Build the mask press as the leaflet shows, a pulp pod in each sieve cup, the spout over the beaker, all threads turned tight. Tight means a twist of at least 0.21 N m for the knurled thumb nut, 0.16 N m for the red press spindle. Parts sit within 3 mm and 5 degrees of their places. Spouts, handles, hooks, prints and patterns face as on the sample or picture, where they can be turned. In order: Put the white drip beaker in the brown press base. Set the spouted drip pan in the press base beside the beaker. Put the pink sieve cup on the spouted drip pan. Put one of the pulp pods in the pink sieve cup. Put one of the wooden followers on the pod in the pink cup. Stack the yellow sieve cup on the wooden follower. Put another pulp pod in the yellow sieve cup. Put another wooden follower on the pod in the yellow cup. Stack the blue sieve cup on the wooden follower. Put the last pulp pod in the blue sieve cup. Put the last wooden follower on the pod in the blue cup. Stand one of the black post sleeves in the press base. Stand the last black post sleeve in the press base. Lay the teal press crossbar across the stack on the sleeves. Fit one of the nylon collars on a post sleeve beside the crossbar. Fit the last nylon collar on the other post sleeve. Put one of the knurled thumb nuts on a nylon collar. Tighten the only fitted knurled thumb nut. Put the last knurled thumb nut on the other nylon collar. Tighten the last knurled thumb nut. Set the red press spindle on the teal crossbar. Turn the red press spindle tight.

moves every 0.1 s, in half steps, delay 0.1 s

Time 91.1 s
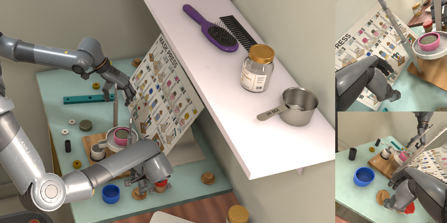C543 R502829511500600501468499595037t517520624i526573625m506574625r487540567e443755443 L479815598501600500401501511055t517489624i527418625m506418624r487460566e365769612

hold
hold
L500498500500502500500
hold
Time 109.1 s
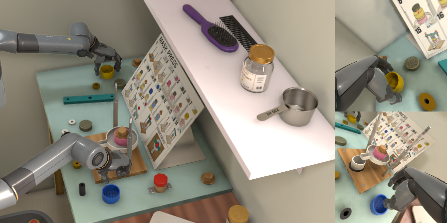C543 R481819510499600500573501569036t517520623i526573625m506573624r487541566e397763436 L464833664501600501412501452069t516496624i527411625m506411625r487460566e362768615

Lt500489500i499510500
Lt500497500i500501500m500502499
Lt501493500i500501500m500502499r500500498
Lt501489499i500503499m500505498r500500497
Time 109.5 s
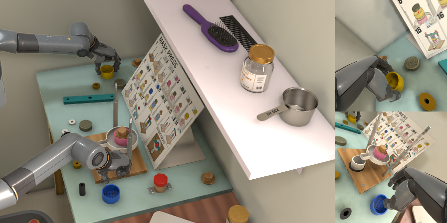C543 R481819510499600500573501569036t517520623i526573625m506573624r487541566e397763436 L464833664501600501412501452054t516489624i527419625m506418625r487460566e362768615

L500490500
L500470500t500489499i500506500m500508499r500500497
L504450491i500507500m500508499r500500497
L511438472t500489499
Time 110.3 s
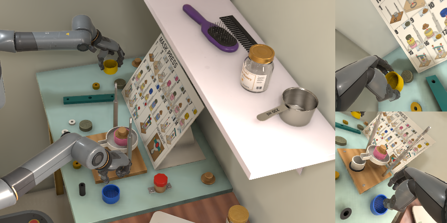C543 R481819510499600500573501569036t517520623i526573625m506573624r487541566e397763436 L469817651501600501411502454051t516487624i527420625m506419625r487459559e360768614

L542464400500506500500
L541464402
L541466402500504500500r500499499
L541466402500504500500
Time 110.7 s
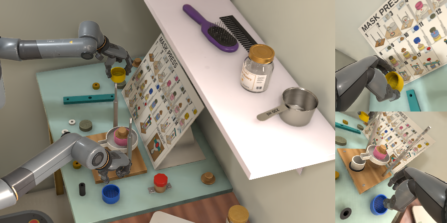C543 R481819510499600500573501569036t517520623i526573625m506573624r487541566e397763436 L478810629501600501410501457051t516487624i527420625m506419625r487458558e366771607

L541464402500506500500
L541464402
L539466402497504501500
L542464400497506501500e551494492
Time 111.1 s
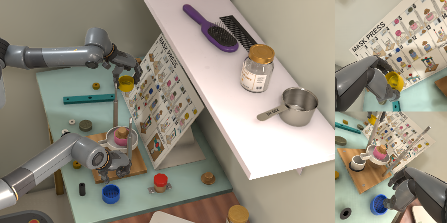C543 R481819510499600500573501569036t517520623i526573625m506573624r487541566e397763436 L487802608501600501408502460051t516487624i527420625m506419625r487458557e374773600

L541464402e554490504
L540466404500504500500e558486506
L532470403500506500500e554486504
L518476402e546484510
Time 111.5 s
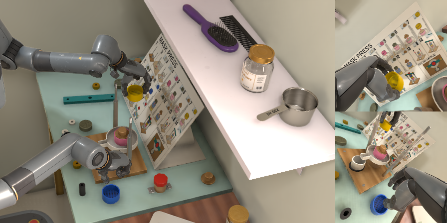C543 R481819510499600500573501569036t517520623i526573625m506573624r487541566e397763436 L495795587501600501407501463051t516487624i527420625m506419625r487458557e386772599

L497488404498504499500e527490502
L474500408498506499500e511496504
L459508413498506499500e495504496
L452514421500504500500e484510485
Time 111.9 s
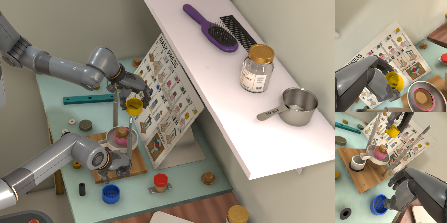C543 R481819510499600500573501569036t517520623i526573625m506573624r487541566e397763436 L493794566501600501406501467051t516487624i527420625m506419625r487458557e393769600

L460516439500504500500
L474520462
L490522483
L496524494
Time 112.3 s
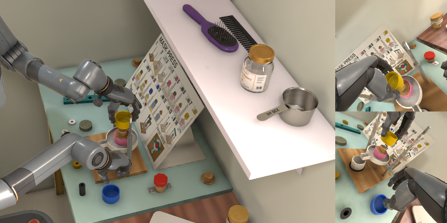C543 R481819510499600500573501569036t517520623i526573625m506573624r487541566e397763436 L486797555501600501405501469051t516487624i527420625m506419625r487458557e389771597

L498518499
hold
L500502500
hold
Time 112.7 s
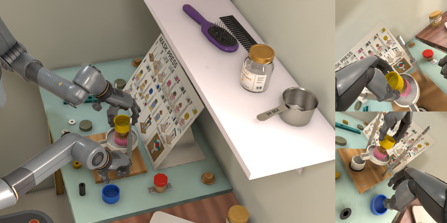C543 R481819510499600500573501569036t517520623i526573625m506573624r487541566e397763436 L486800555501600501405501469051t516487624i527420625m506419625r487458557e388772597

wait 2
L499504502499500502500
L500510500
L500512500499500502500
L500512500
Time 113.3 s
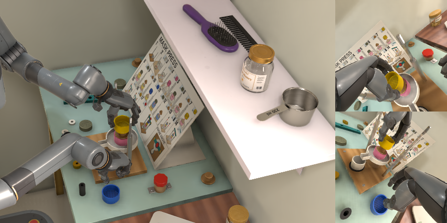C543 R481819510499600500573501569036t517520623i526573625m506573624r487541566e397763436 L486802555500600500405500469051t516487624i527420625m506419625r487458557e388772597

L500510500
L500510500
L500506500
hold
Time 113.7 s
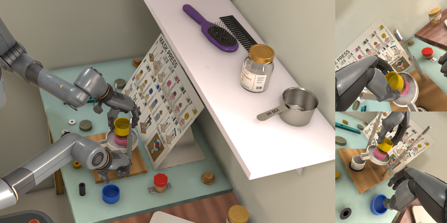C543 R481819510499600500573501569036t517520623i526573625m506573624r487541566e397763436 L486804555500600500405500469051t516487624i527420625m506419625r487458557e388772597

hold
Lt500494500i500502500m500503500
Lt500501500i500501500m500501500
Li500499500m500499500
Lt500501500i500498500m500498500
Lt500501500i500497500m500497500
Lt500502500i500497500m500497500
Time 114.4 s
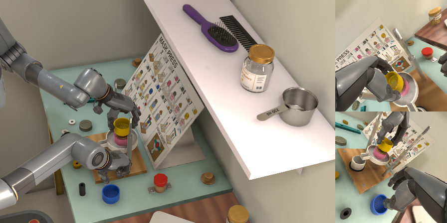C543 R481819510499600500573501569036t517520623i526573625m506573624r487541566e397763436 L486804555500600500405500469055t516489624i527419625m506418625r487458557e388772597

Lt500507500i501493500m500493500r500501503
Lt501506500m500495500r500502506
Lr500502507
Lr500501506
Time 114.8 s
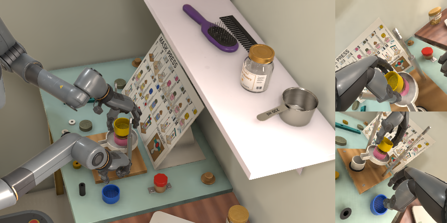C543 R481819510499600500573501569036t517520623i526573625m506573624r487541566e397763436 L486804555500600500405500469066t516494624i527413625m506412625r487459560e388772597

L500488500r500500504
L500470500
L500446504501498498500e512494507
L497422514501496498500e521488517
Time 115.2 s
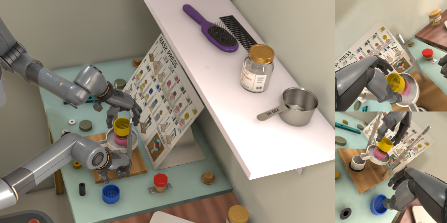C543 R481819510499600500573501569036t517520623i526573625m506573624r487541566e397763436 L486800555500600500405500469068t517496624i527412625m506411625r487460566e388772597

L494410530501492498500e520488519
L493410549500488500500
L491416561500484500500
L490424569500482500500
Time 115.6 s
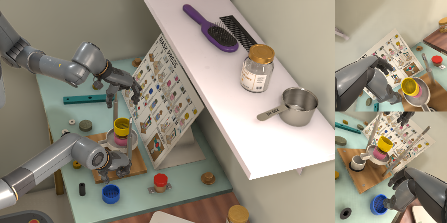C543 R481819510499600500573501569036t517520623i526573625m506573624r487541566e397763436 L485781563501600500408501462068t517496624i527412625m506411625r487460566e392769600

L490436574500480500500
L491456576501482503500
L492480579501482503500
L492502579502482501500e481498527
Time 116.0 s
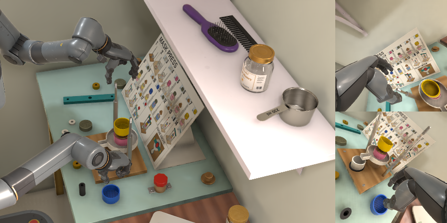C543 R481819510499600500573501569036t517520623i526573625m506573624r487541566e397763436 L483770576501600500413501451068t517496624i527412625m506411625r487460566e393769602

L493526581500482500500e467500530
L495548584500482500500
L495564584500484500500
L495570584503484499500
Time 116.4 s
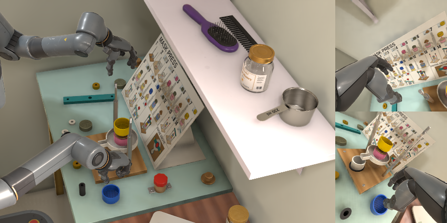C543 R481819510499600500573501569036t517520623i526573625m506573624r487541566e397763436 L481776596501600500421500439068t517496624i527412625m506411625r487460566e386769608

L495570582503484499500
L495570582500482500500
L494570584500482500500
L494572584500484500500e474496517
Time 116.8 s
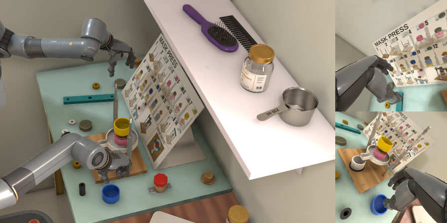C543 R481819510499600500573501569036t517520623i526573625m506573624r487541566e397763436 L481789612501600500428501431068t517496624i527412625m506411625r487460566e377769611

L494572584501484498500
L494570584501484498500
L495570582503484499500
L494570584502482501500
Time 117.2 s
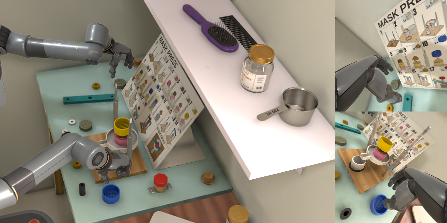C543 R481819510500600500573501569036t517520623i526573625m506573624r487541566e397763436 L479807632501600500438500421068t517496624i527412625m506411625r487460566e373768614

L496572576500484500500
L498574559501488498500
L498570538
L498556516e506500500
